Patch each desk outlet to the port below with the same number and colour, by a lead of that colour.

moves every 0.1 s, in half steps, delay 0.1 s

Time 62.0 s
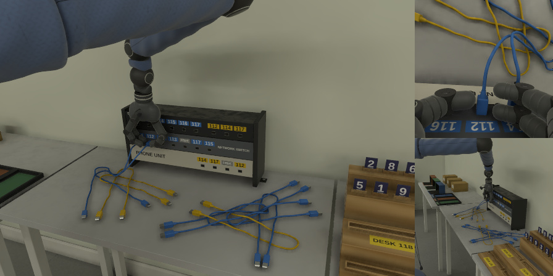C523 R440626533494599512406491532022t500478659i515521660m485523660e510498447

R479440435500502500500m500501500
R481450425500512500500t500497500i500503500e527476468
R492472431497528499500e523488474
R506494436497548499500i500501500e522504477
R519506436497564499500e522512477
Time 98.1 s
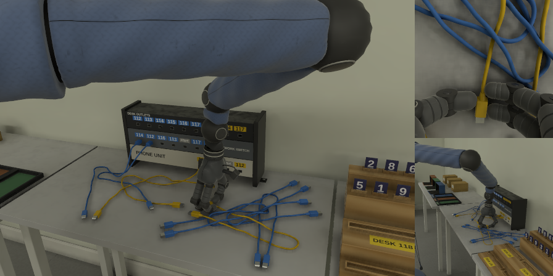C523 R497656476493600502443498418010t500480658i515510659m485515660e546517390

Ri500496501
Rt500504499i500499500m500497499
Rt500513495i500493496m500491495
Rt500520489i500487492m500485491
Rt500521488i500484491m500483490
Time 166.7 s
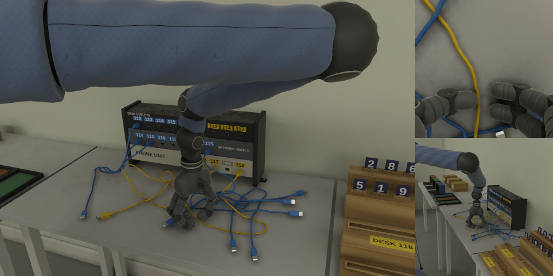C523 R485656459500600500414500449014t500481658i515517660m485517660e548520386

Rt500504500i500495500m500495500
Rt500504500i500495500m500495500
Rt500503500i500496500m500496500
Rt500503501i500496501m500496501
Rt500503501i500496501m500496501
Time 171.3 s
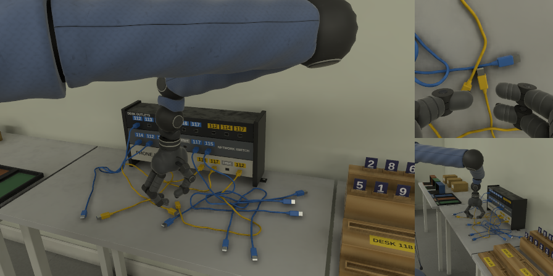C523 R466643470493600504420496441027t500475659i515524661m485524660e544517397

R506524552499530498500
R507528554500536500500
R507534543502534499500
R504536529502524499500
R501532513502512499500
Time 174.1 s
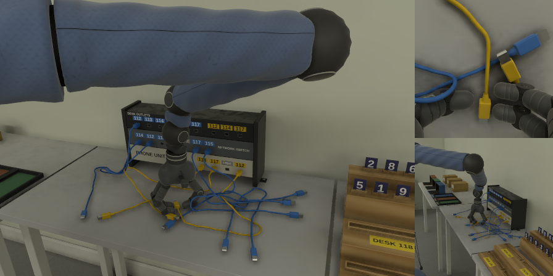C523 R471656474495600506405497468022t500477659i515521660m485521660e543523399

Rt500503500i500496500m500495500
Ri500496501m500495500
Rt500503501i500496501m500495500
Rt500499501i500496501m500499500
R499502498i500496501m500501500
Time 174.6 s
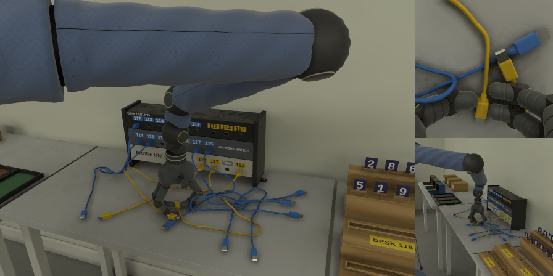C523 R471656474495600506405497468012t500481658i515515659m485515660e543523399

Ri500496501
Ri500496501
Ri500496501
Ri500496501
Ri500496501
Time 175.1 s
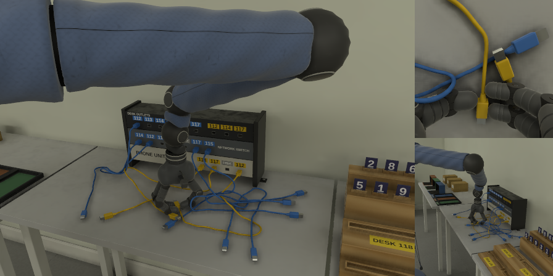C523 R470656474495600506405497468010t500480658i515510659m485516660e543523399

Ri500496501
Ri500495500
hold
Rt500501500i500499500
Rt500509496i500495497m500493496
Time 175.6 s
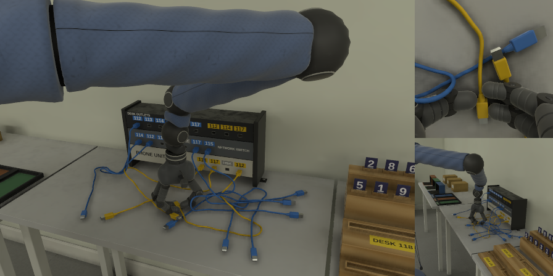C523 R470656474495600506405497468009t500480658i515506660m485516661e543523399

Rt500517491i500489493m500486493
Rt500522487i500484490m500482490
hold
Ri500484491m500482490
R498490496
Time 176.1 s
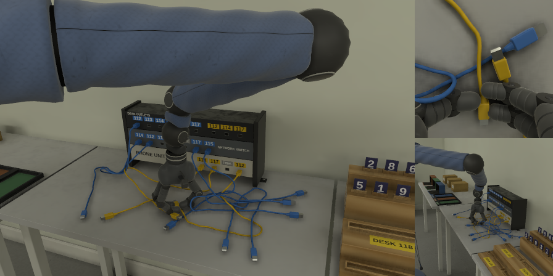C523 R471656474495600506405497468004t500484657i515505658m485516660e543523399

R501478497m500481490
R503464501t500518489m500482491
R503454505t500515492i500488494m500485493
R503452512t500514493i500489494m500486493
R507456515m500485493
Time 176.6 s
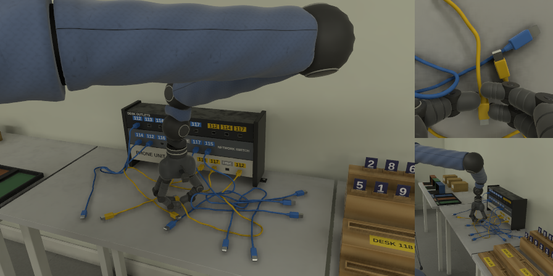C523 R471650475495600506405497468004t500484657i515505659m485516660e544520398

R507472510
hold
hold
hold
hold
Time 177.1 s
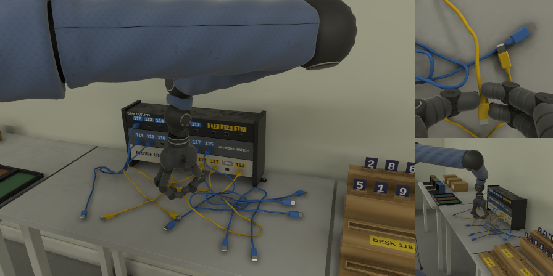C523 R473644477495600506405497468004t500484658i515505659m485516661e544518397

hold
R505476502500508500500e505484491
R513454505501518502500
R519434509501528502500t500516491i500487492m500484492
R524426509500538504500t500515492i500488493m500485492
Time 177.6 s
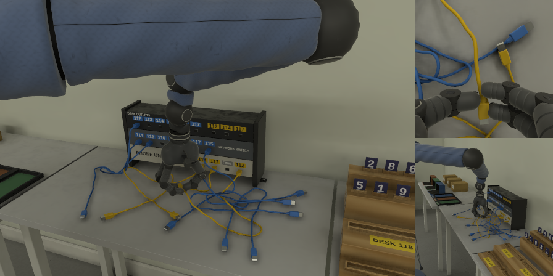C523 R475640478495600507404497474004t500484658i515505660m485516661e544515396

R532418516501550506500t500516491i500487492m500484492
R541420518501558506500t500518489i500486491m500482490
R547428531503556505500t500520488i500484490m500481490e507472472
R549434544504554505500t500520487i500483489m500480489
R540442554503544503500
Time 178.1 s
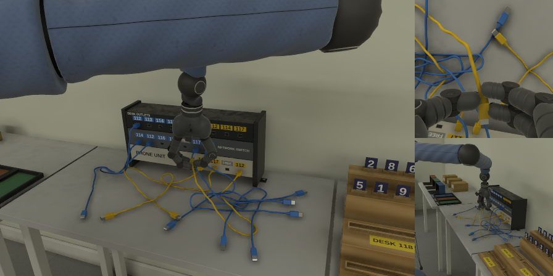C523 R484621483494599511402492518004t500484658i515505660m485516661e547508387

R531450563501534502500t500520487
R526468565500518500500
R524482566t500517489i500486491m500482490
R520494553t500514492i500488493m500485492
R511498534t500515491m500484492e491498524
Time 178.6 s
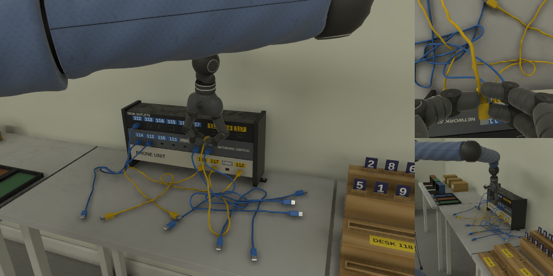C523 R494610499495599514410489542003t500484658i515504660m485516661e545504392

R505498515t500515492e496496511
hold
hold
R497498499
hold
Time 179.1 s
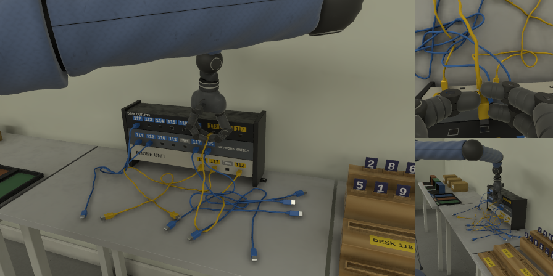C523 R496611504495599514410490542004t500484658i515505660m485516661e544503396

hold
hold
R496496500
hold
hold
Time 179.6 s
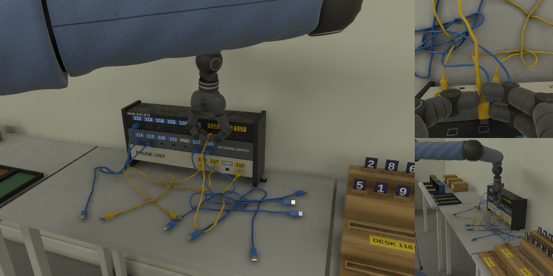C523 R496611504495599514410490542004t500484658i515505660m485516661e544504396

hold
R502498504501500497500
R503500507500500496500
R502500510
R500498509
R498496505
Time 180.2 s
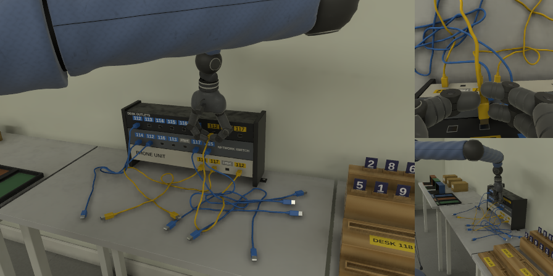C523 R497611506497599514410491542004t500484658i515505660m485516661e543504398

R499496503
R500496504
R500496504
R498496505
R500496504
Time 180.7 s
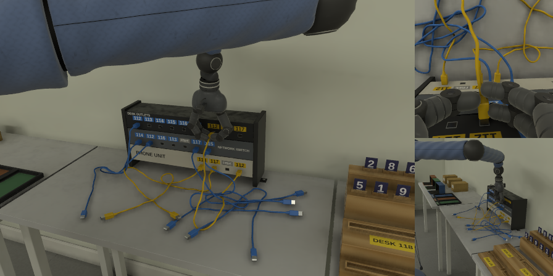C523 R497611507497599514410491542004t500484658i515505660m485516661e543504399

R501496506502498499500
R502496508502496499500
Rt500516490i500487491
Rt500518489i500485490m500482490
Rt500520487i500484489m500480489
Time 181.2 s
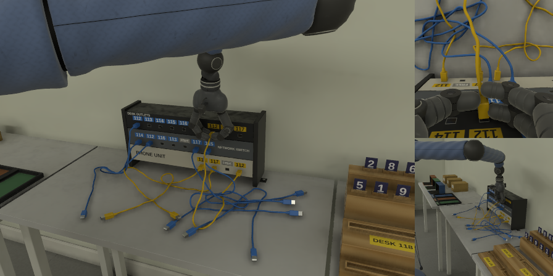C523 R498611509497599514409491540004t500484658i515505660m485516661e543504399

Rt500521487i500483489
hold
Rm500479489
hold
R500496504500498500500
R502496508500496500500
R502496510500496500500
